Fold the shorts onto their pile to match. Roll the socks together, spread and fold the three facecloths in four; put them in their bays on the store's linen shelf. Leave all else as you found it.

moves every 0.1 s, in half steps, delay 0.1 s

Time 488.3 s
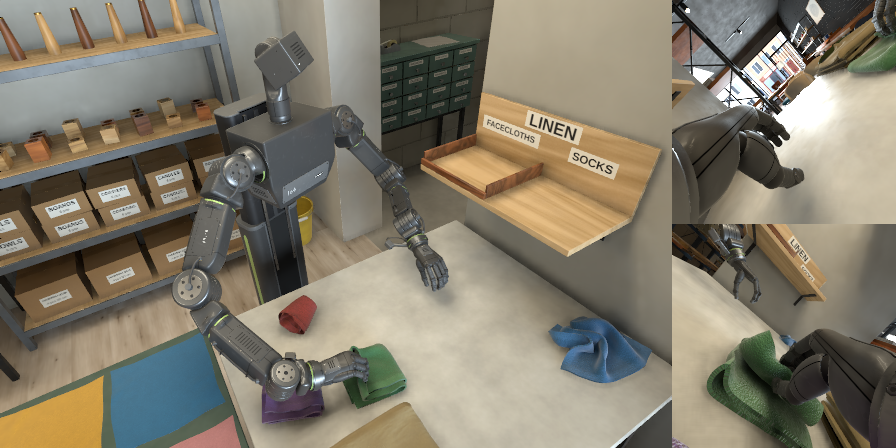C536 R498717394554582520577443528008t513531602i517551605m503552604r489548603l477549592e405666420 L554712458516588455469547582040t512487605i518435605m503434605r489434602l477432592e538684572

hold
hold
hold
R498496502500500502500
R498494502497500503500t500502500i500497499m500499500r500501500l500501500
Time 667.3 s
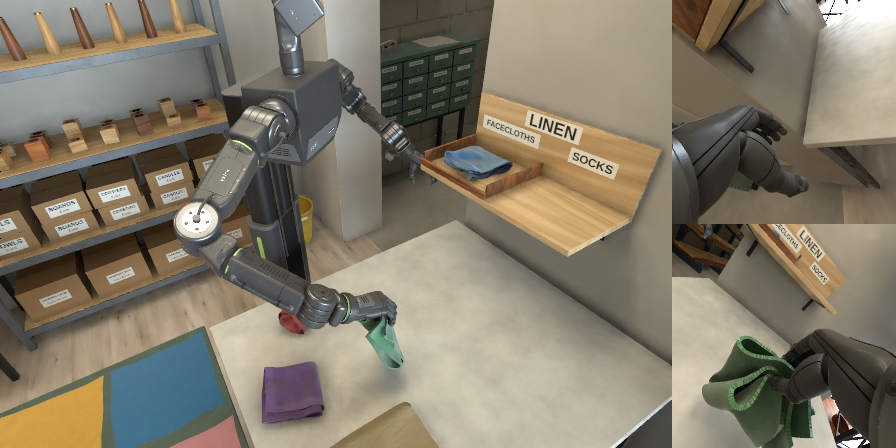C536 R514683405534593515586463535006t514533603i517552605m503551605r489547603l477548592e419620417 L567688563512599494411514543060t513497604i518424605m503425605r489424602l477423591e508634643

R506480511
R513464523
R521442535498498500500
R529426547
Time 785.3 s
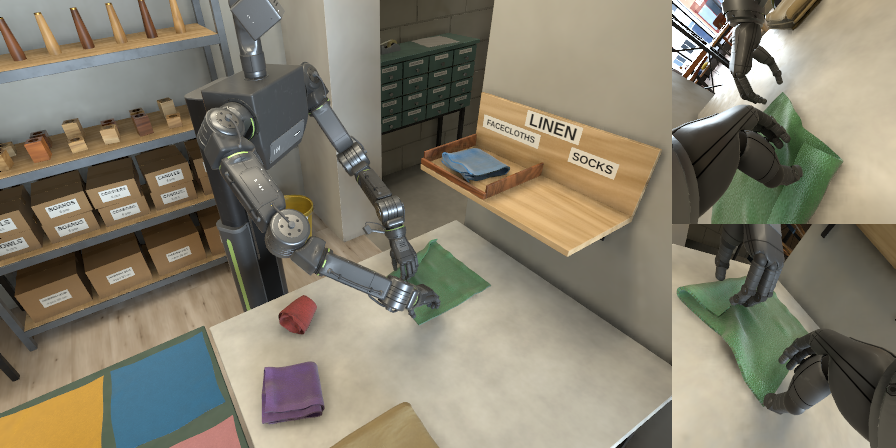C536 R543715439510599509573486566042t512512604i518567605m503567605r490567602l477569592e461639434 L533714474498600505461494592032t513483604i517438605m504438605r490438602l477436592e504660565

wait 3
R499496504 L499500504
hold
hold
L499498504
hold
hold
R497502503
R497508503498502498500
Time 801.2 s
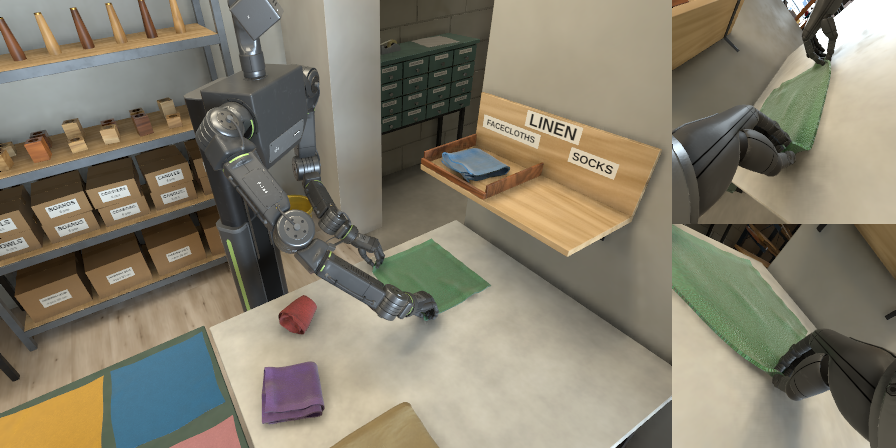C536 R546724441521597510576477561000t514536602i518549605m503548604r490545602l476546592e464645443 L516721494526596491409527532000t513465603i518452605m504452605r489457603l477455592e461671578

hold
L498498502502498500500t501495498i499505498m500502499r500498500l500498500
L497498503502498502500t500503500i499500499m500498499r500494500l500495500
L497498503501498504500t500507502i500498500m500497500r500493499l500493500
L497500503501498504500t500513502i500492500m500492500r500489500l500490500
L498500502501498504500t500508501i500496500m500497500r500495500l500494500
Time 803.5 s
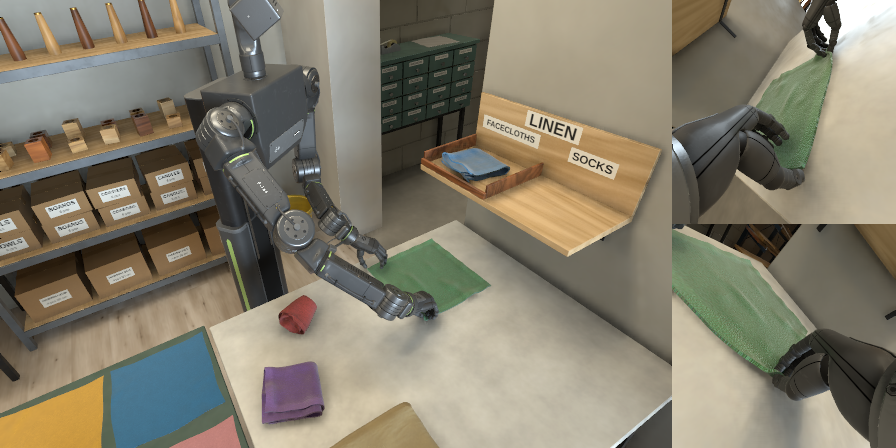C536 R546724441521597510576477561000t514536602i518549605m503548604r490545602l476546592e464645443 L515721492519598498405519523042t513488604i518433605m504433605r489433602l477431592e463671571

L501506486505484505500e525496469
L501510494e525498481
L503510497e523498489
Le517500496
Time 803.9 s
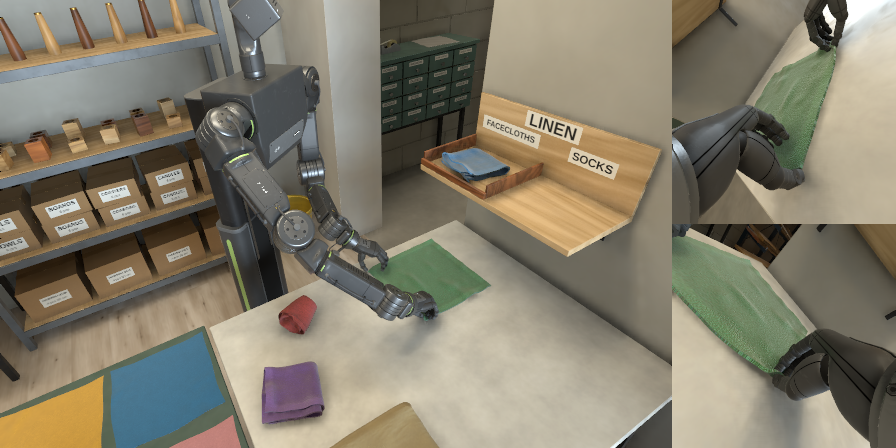C536 R546724441521597510576477561000t514536602i518549605m503548604r490545602l476546592e464645443 L515722490517599501403517517042t512488604i518433605m504433605r489433602l477431592e467671567

L502504502500500502500
hold
L500504502
hold
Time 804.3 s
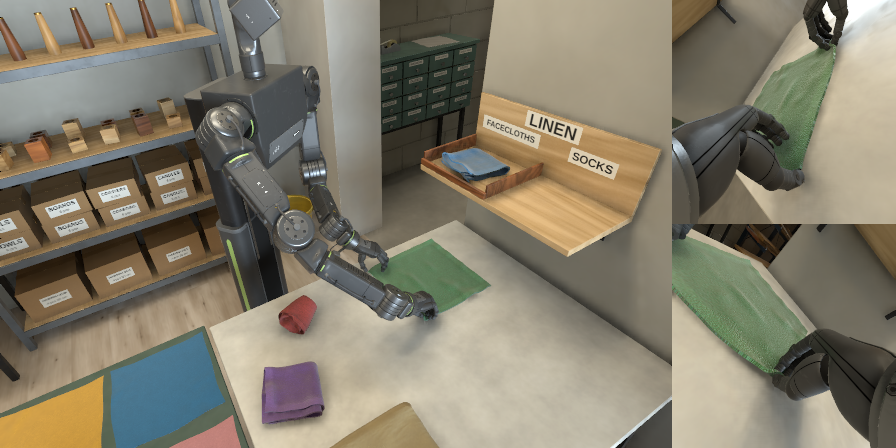C536 R546724441521597510576477561000t514536602i518549605m503548604r490545602l476546592e464645443 L516722490516599501403515517043t512488604i518433605m504433605r489433602l477431592e468671567

hold
Lt501498500i500501500r500504500l500504500
L502504502t501493500i500503500m500502500r500506500l500506500
L503504503500500498500t501488499i500506500m500503500r500505500
Lt502484498i500507499m500504499r500503500
R498502502 L506502501t501489498i500506499m500504499r500503500l500503500
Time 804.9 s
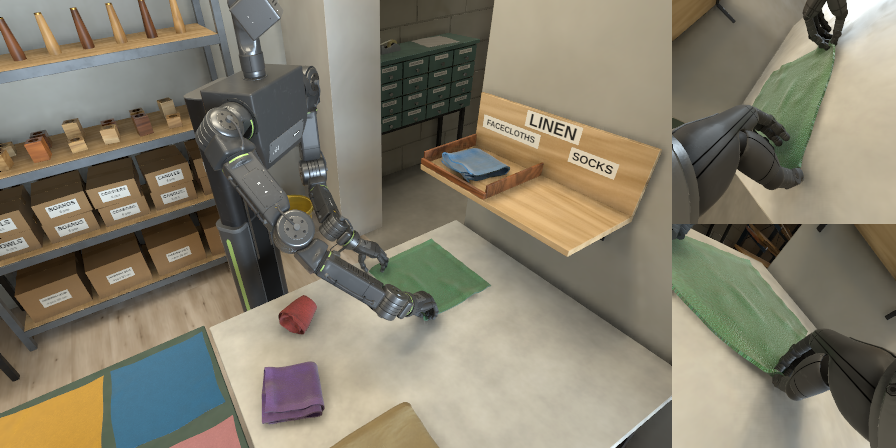C536 R546724441521597510576477561000t514536602i518549605m503548604r490545602l476546592e464645443 L516723490516599501403515517033t512482604i518438605m504435605r489438602l477437592e468671567

Lt501489498i500507499m500506500r500505500l500504500
L504500501i500506499m500505500l500505500
L504502501498500498500t500494499m500505500r500504500
L504504501t500495499i500505500m500504500r500504500l500504500
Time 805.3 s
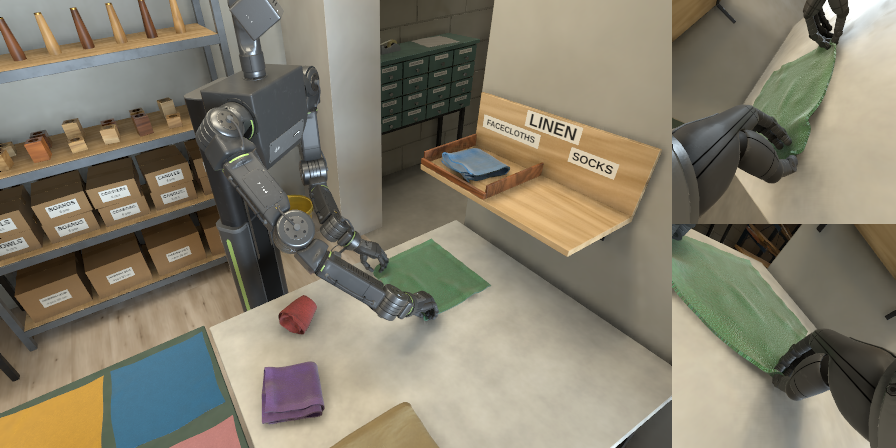C536 R546724441521597510576477561000t514536602i518549605m503548604r490545602l476546592e464645443 L517723490516599501403516517013t514469602i518446604m504441605r489443602l477442592e468671567

L504504501t500496499m500504500r500504500l500504500
L504504501t500496499i500504499m500504499r500504500l500504500
L504506501t500496499i500504499m500504499r500504500l500504500
L504506501
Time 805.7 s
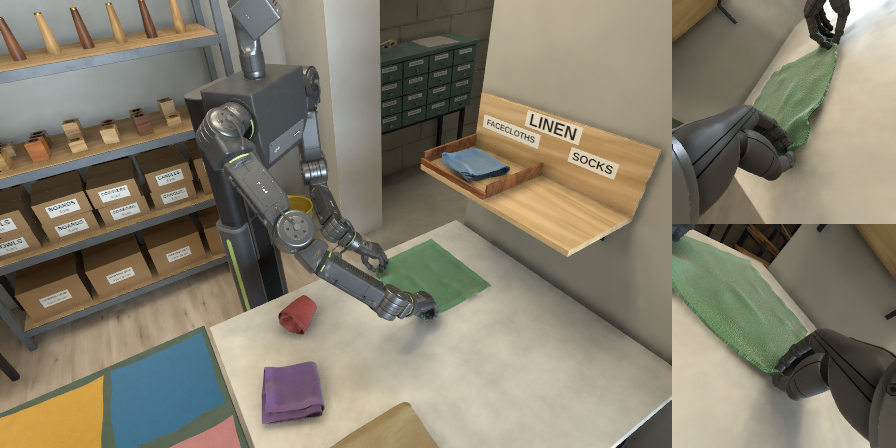C536 R546724441521597510576477561000t514536602i518549605m503548604r490545602l476546592e464645443 L517724490517598501403517517005t513465601i518449604m504446604r489448602l476446592e469671567

L504504501500500498500t501496499i499503500r500502500
Li499503500m500502500l500502500
L504502501r500501500
Lt501495498i500503499m500502500r500502500
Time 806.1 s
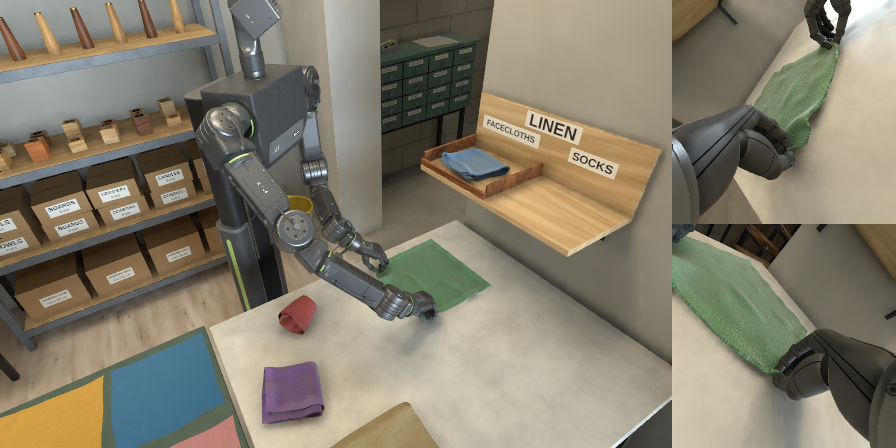C536 R546724441521597510576477561000t514536602i518549605m503548604r490545602l476546592e464645443 L518724490518598501403518517003t513465601i517451604m504448604r489450602l476449592e469671567

L504504501t501494498i500504499m500502500l501501500
L503504503
Lr500501500l500501500
L502504502t501493498m500502500r500501500l500501500
Li500504499l500501500
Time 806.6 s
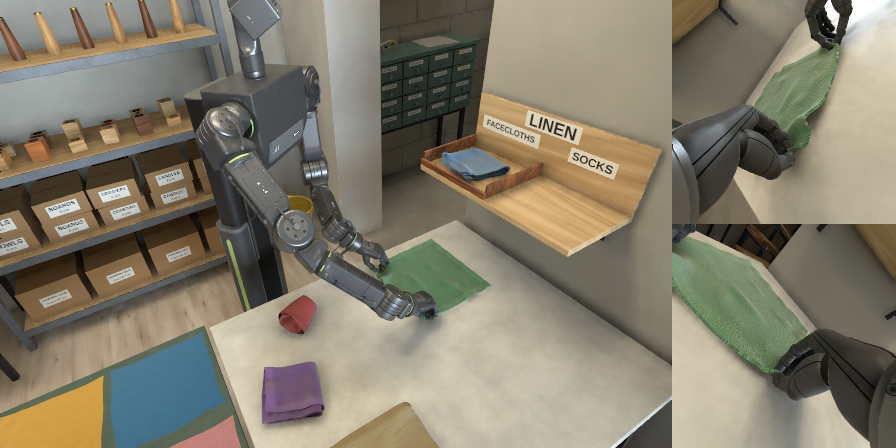C536 R546724441521597510576477561000t514536602i518549605m503548604r490545602l476546592e464645443 L518724490519598501403518517002t513466602i518452604m504450604r489454602l477452592e469671567

Lr500501500
Li500505499r500501500l500501500
Lt501493498r500501500
Lm500502499l500501500
Lt501492497m500503499r500501500
Li500505498l500501500
hold
Lt501492497
hold
Le528498504
Le553496510
Le576494510
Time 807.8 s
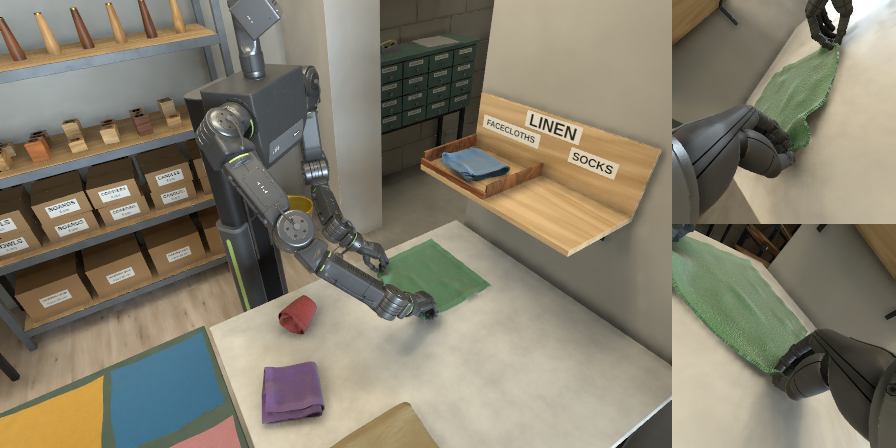C536 R546724441521597510576477561000t514536602i518549605m503548604r490545602l476546592e464645443 L518724490519598501403518516001t513465602i518452604m503452604r489455602l477453592e472670567

Lt501492497e580490507
hold
hold
hold
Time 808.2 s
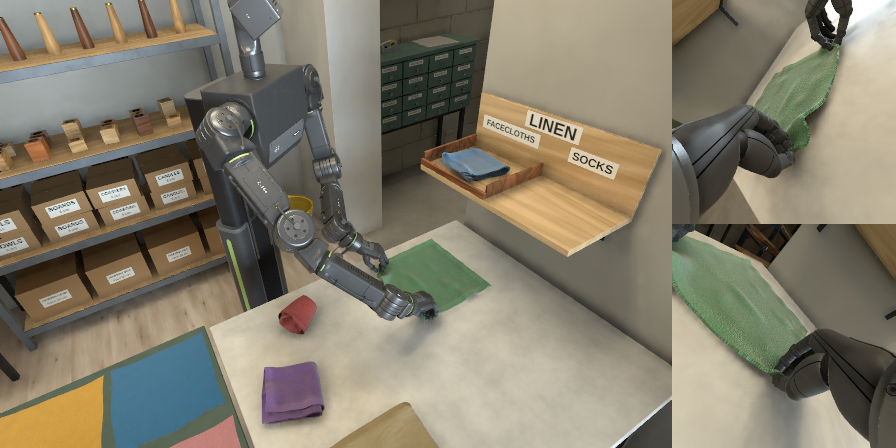C536 R546724441521597510576477561000t514536602i518549605m503548604r490545602l476546592e464645443 L518724490519598500403518516001t513465602i518452604m503452604r489455602l477453592e482669568

hold
hold
R497492495500502500500 L502494502498508500500
R495480487502502500500 L504482501497516497500
R493464476506504501500i499493498 L506466499495526497500e509502535
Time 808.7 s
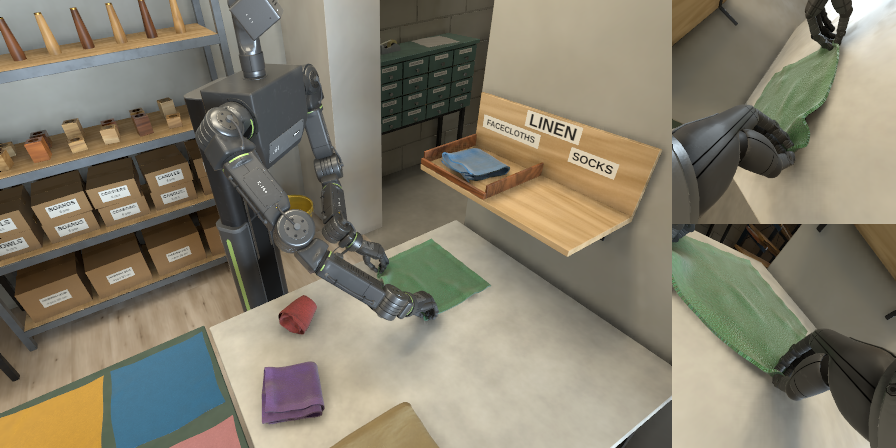C536 R546723441521597510577477560000t514536602i518549605m503548604r490545602l476546592e463645442 L519723490519598500403518518000t513465602i518452604m503452604r489455602l477453592e483669570

R492450472508506502500 L507452495493532494500i499506498r500501500l500501500e513500542
R488442469508506502500 L505446495493534492500
R486440468508508500500i500493498 L504442493492532490500
R486440468507508495500t501508497 L502442490492528490500
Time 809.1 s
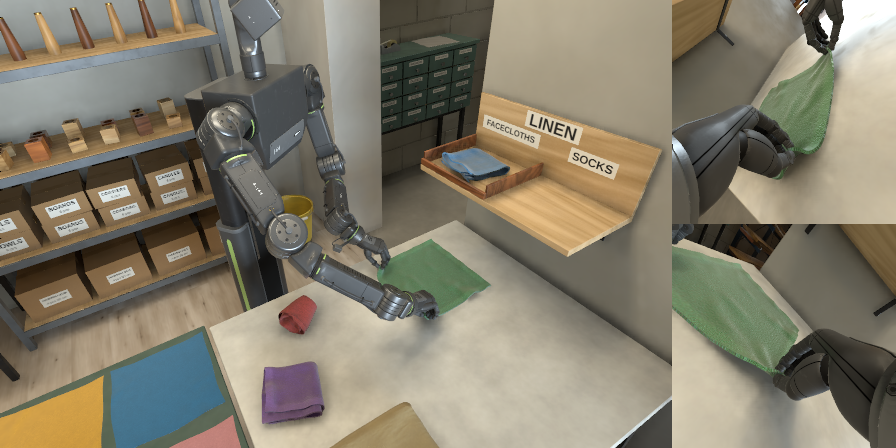C536 R544716436520597513579476557000t514536602i517548605m503548604r490545602l476546592e457642434 L520716489521598493408522533000t513464602i517451604m504453604r489455602l477454592e485669576

R487442466508508493500m500498500 L503442486492522490500
R485442468506508489500l500499500 L501442484494516490500
R485440468506508489500t500509497r500499500 L500442482494514489500
R483440468506508489500i500492497 L500442480492514488500
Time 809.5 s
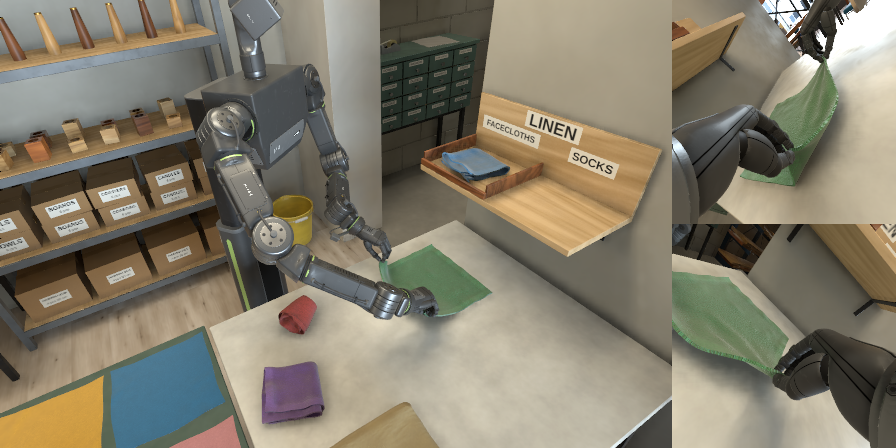C536 R543708431524596515580472553000t514536602i518548605m503547604r490545602l476546592e452640429 L521708486525596487414528543000t513464602i517451604m504453604r489455602l477454592e488669579

R483440468506508489500m500498499 L501442478492514488500
R480440469506508489500r500499500l501499500e458480468 L501442478492514488500e524492495
R480442471507508487500t500509496e457480470 L499442477492514488500
R477442473507508487500 L498442479492514490500
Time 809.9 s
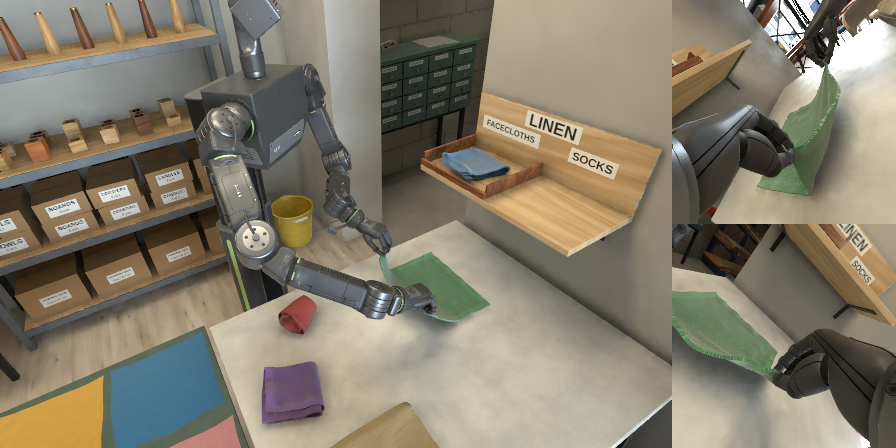C536 R540698425531593518580464547000t514537603i518548605m503547604r490543602l477545592e442636422 L521698482530593481420536548000t513464602i517451605m504453603r489455602l477454592e491668578

R477442474507510487500 L498442479494514490500
R477440476506510489500 L498442481494514490500
R476440478506508489500 L498442483494512489500
R474442480506508491500 L495444487494510490500
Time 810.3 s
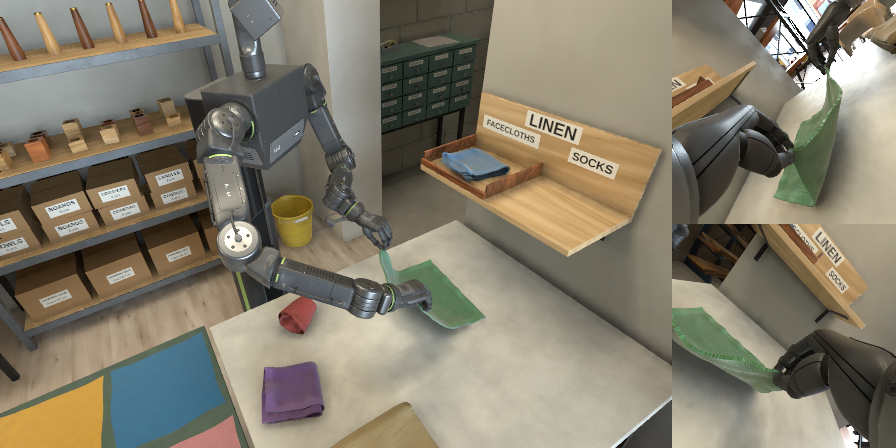C536 R537690421537591519580458542000t514537602i518548605m503547604r490543602l477545592e436634419 L521690479533591476425541553000t513464602i517451605m504453603r489455602l477454592e494667578

R473444482506508493500 L493444486493506492500
R471442481503508495500 L490442488495504495500e512494484
R471442481501508494500 L488442487495502495500e511494480
R469442483501506494500 L485444486495502495500e507496477
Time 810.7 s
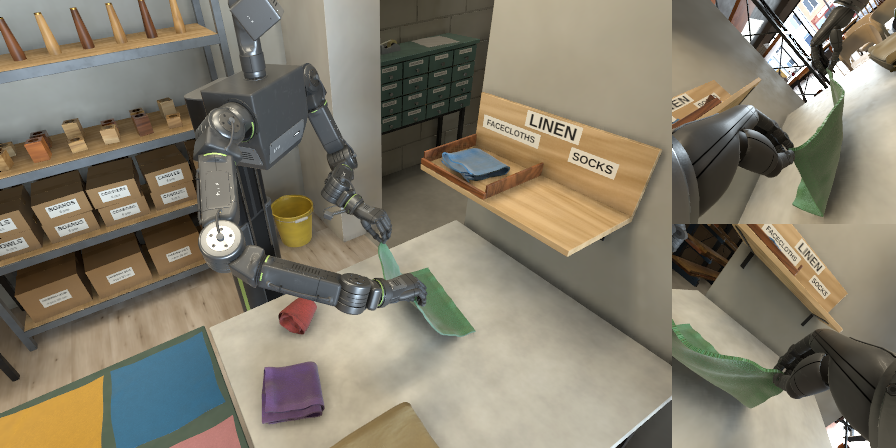C536 R533680417542589520580454537000t514537602i518548605m503547604r490543602l477545592e429631416 L520680476536589472430546554000t513464602i517451605m504453603r489455602l477454592e495666576

R469442485503506495500 L480444487495502495500e489502475
R467442484503508495500 L478444487497502495500e471508473
R465442484503508495500 L476442487497502495500e457512470
R462442486501508494500 L474444488497502495500e450514468
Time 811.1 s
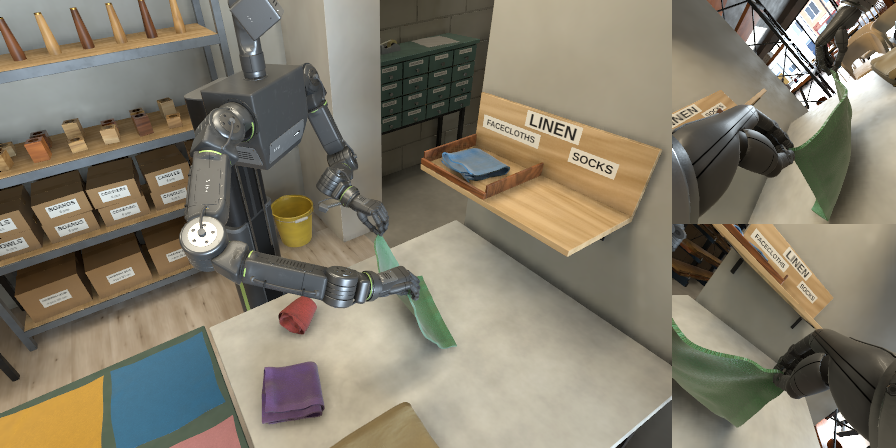C536 R528670414546587519580450533000t514537602i518548605m503547604r490543602l477545592e420624412 L517670473539587469432549554000t513464602i517451605m504453603r489455602l477454592e492667571

R462442488501508494500 L472444488495502495500e444514467
R462442488501506494500 L470444489495502495500e440512466
R461444489503506495500 L470444489495502495500e442508467
R467452493503506495500 L473452492i500507498e455504470
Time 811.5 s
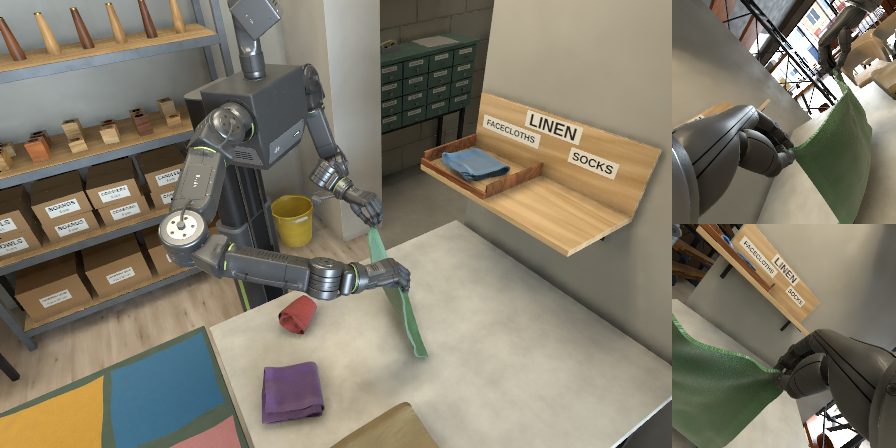C536 R522661411549585517580448529000t514538602i518548605m503547604r490543602l477545592e412618411 L513661470540585467434552554000t513464602i517451605m504453603r489455602l477454592e483669566

R472464496 L480464496
R484478499 L488478499498500498500
Lt501492497m500501500
R498494502
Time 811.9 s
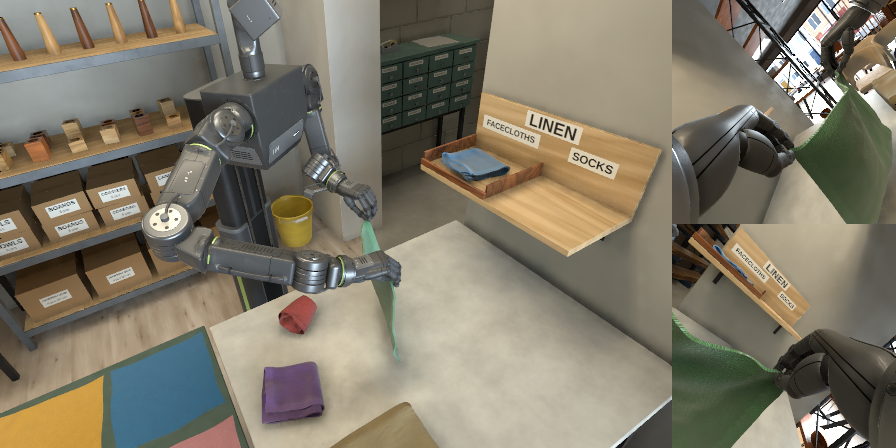C536 R518656410551584517580446526000t514538602i518548605m503547604r490543602l477545592e408615410 L510656469541584466435553554000t513464602i518452605m504453603r489455602l477454592e480669563

hold
Lr500501500
Ll500501500
hold
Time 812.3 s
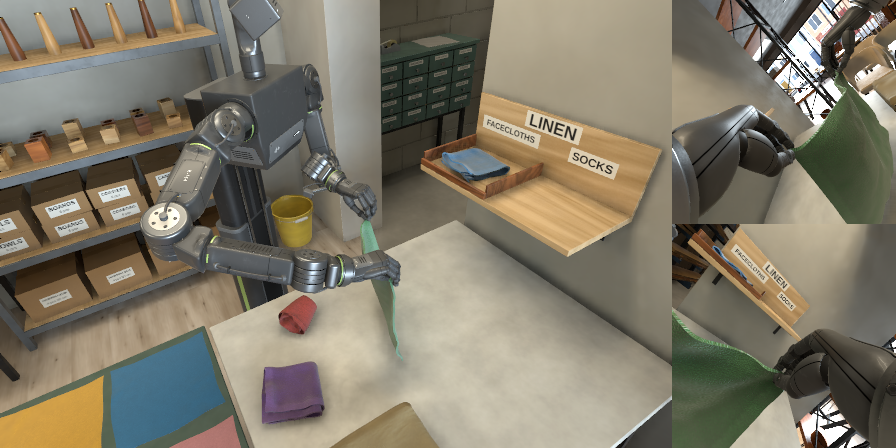C536 R518655410551584517580446526000t514538602i518548605m503547604r490543602l477545592e408615410 L510656469542584466435554554000t513463602i518451605m504454603r489456602l477454592e480669563

hold
hold
hold
hold
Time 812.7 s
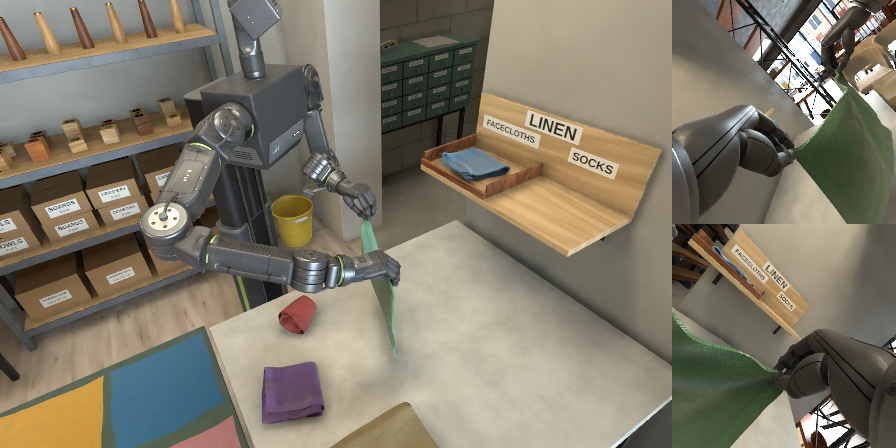C536 R518656410551584517580446526000t514538602i518548605m503547604r490543602l477545592e408615410 L510656469542584466435554554000t513463602i518451605m504454603r489456602l477455592e480669563

hold
hold
hold
hold
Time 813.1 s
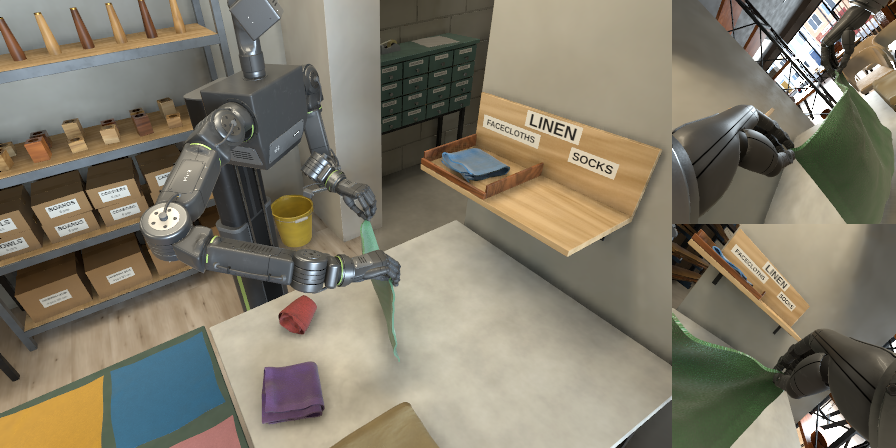C536 R518655410551584517580446526000t514538602i518548605m503547604r490543602l477545592e408615410 L510656469542584466435554554000t513463602i518451605m504454603r489456602l477455592e480669563

hold
hold
hold
hold
hold
